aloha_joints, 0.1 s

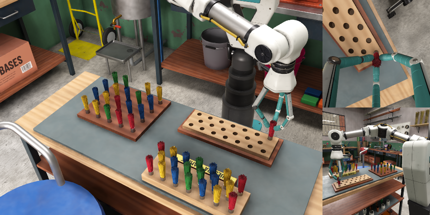R joints 118 -9 -111 68 -59 77 133, 488 235 948, -1 2 -100, -43 90 2, 15, tips 0 -13 198, 12 7 198, -13 7 198. Torso joints 280. Base. Camera 1303 336 1659, -66 -40 -63, -47 88 -6
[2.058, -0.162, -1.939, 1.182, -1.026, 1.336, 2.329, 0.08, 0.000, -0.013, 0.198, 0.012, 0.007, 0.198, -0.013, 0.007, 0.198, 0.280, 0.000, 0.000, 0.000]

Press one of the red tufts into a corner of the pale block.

[2.062, -0.158, -1.936, 1.189, -1.025, 1.336, 2.333, 0.09, 0.000, -0.013, 0.198, 0.013, 0.008, 0.198, -0.014, 0.008, 0.198, 0.280, 0.000, 0.000, 0.000]
